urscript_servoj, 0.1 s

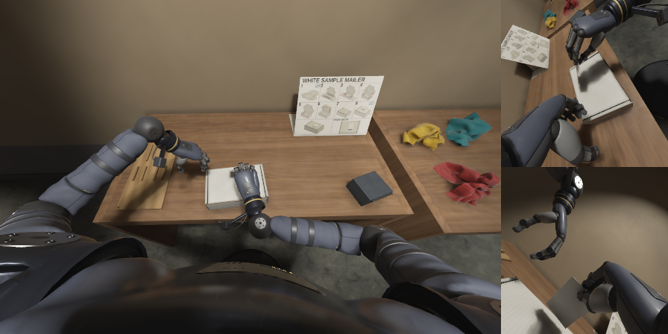R joints 30 19 -91 105 118 65 -94, 438 96 174, 76 25 -60, 50 35 79, 0, tips 19 47 123, 19 57 125, 4 53 123, -12 48 120, -28 53 110. L joints 19 54 -25 112 70 -80 -32, 428 280 169, -10 21 -97, -41 88 24, 62, tips 15 -8 124, 21 -85 125, 4 -86 125, -13 -86 122, -28 -88 109. Torso joints 823. Base. Head 8 57. Camera 119 10 720, 53 8 -84, 14 -99 0
servoj([0.5278, 0.3244, -1.5970, 1.8363, 2.0602, 1.1401, -1.6372]) # right
rq_move(255) # right
set_thumb([0.019, 0.047, 0.123]) # right
set_index([0.019, 0.057, 0.125]) # right
set_middle([0.004, 0.053, 0.123]) # right
set_ring([-0.012, 0.048, 0.120]) # right
set_little([-0.028, 0.053, 0.110]) # right
servoj([0.3231, 0.9505, -0.4341, 1.9562, 1.2237, -1.4007, -0.5569]) # left
rq_move(90) # left
set_thumb([0.015, -0.008, 0.124]) # left
set_index([0.021, -0.085, 0.125]) # left
set_middle([0.004, -0.086, 0.125]) # left
set_ring([-0.013, -0.086, 0.122]) # left
set_little([-0.028, -0.088, 0.109]) # left
set_torso([0.823])
set_base([0.000, 0.000, 0.0000])
set_head([0.1406, 1.0005])

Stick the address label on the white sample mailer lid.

servoj([0.5846, 0.3774, -1.6344, 1.8455, 2.0551, 1.0361, -1.6546]) # right
set_thumb([0.010, 0.069, 0.111]) # right
set_index([0.020, 0.033, 0.113]) # right
set_middle([0.004, 0.047, 0.120]) # right
set_ring([-0.012, 0.047, 0.120]) # right
set_little([-0.028, 0.054, 0.110]) # right
rq_move(89) # left
set_index([0.021, -0.086, 0.126]) # left
set_base([0.000, 0.000, -0.0003])
